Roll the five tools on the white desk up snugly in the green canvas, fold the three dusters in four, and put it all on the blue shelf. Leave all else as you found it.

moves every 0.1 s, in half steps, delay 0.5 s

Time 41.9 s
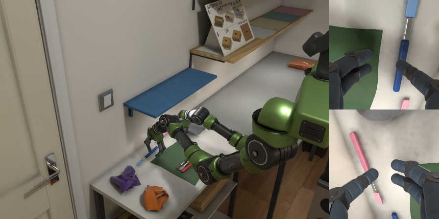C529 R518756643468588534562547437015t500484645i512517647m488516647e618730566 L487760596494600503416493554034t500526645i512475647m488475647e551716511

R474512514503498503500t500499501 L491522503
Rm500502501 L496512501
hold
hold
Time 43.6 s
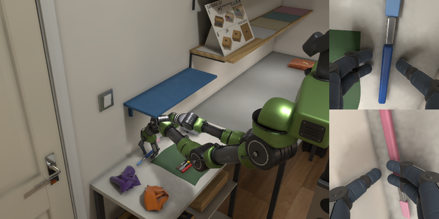C529 R503762651458582540560558444007t500487645i512511646m488511646e610724571 L482766599500600500416500554034t500526645i512475646m488475647e545707517

Ri500502501 Lt500496500i500505500m500505500
Li500505500m500505500
Rm500503501 Lt500496500i500505500m500505500
Ri500503501 Lt500496500i500505500m500505500
Li500505500m500505500
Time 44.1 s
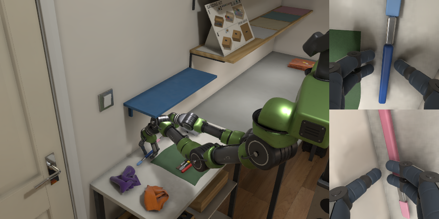C529 R503762651458582539560558444006t500487645i512511646m488511646e609724571 L482766599500600500416500554026t500522645i512479646m488479647e545707518

Lt500496500i500505500m500505500
Rm500503501 Lt500499500i500502500m500505500
Ri500503501 Lm500501500
Rm500504501 Lt500495498i500504498m500504498
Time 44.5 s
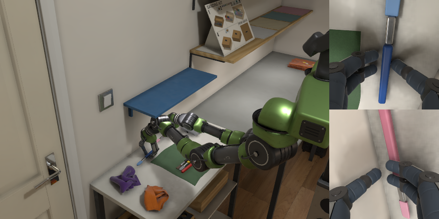C529 R503762651458582539560558444006t500487645i512511646m488511646e609724571 L482766599500600500416500554017t500518645i512485646m488484647e545707518

Lt500490496i500508497m500507497
Ri500504501 Lt500487495i500510496m500509496
hold
Li500510496m500509496
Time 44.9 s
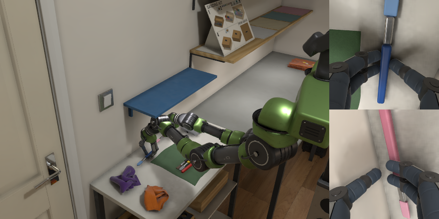C529 R503762651458582540560558444007t500487645i512511646m488511646e609724571 L482766599500600500416500554012t500516646i512487647m488488647e545707518

hold
hold
R506502494500502500500m500504502 L506494494504500507500
R511502492500504500500i500504502 L510490490508500514500
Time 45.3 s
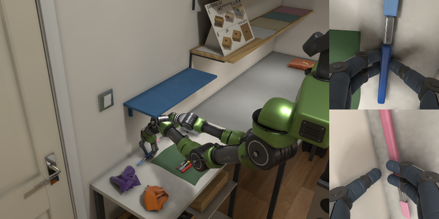C529 R503762651458582540560558444007t500487645i512512646m488512646e609724571 L482766599500600500416500554010t500515645i512488646m488488646e545707518

R517502486500506500500 L517484486514500523500
R520502483500508500500 L519480482517500526500
R520502483499508499500 L524478479514500520500
R519504485 L527480476510502513500
R516504488499506499500 L530482474
R517504489500506500500 L532484472500502503500
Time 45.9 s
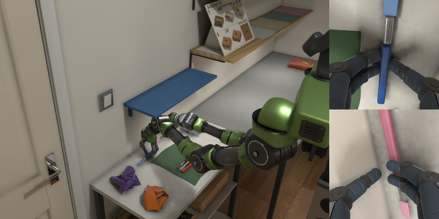C529 R503762650458582540559558444007t500487645i512512646m488512647e610724570 L482765599496600502416495553009t500515645i512488646m488488646e548712514

R514502489500506500500 L533484471499502501500
R514500489500506500500i500499499 L533484471500504500500
R514500489i500497498 L534484469
R514500489500506500500 L536484471
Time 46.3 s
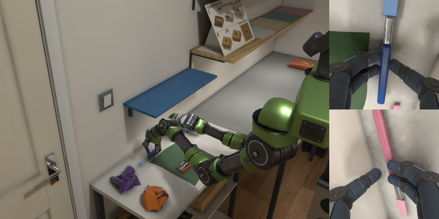C529 R506761648460582541557558441008t500487645i512513647m488512647e612726568 L486762596486599510417483553009t500515645i512488646m488488646e554721507

R513498490m500501500 L534486472497502497500
R510498490500504500500i500499500m500498499 L534488472496504496500
R511498492501504499500 L534488472494504494500
R509498492m500498499 L537490472496504493500
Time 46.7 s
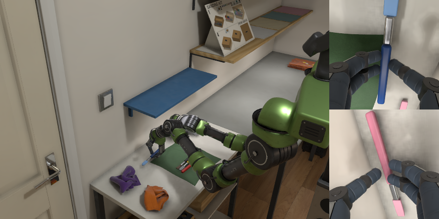C529 R508762647461582542555557440009t500487645i512514648m488512647e614728567 L490760592485598510418482554009t500515645i512488646m488488646e558725503

R509498492500504500500 L537490472496504493500
R510498493500504500500 L537492472496502493500
R510498493500504500500m500499500 L536492474493502493500
R510498493500504500500 L533492476493502493500
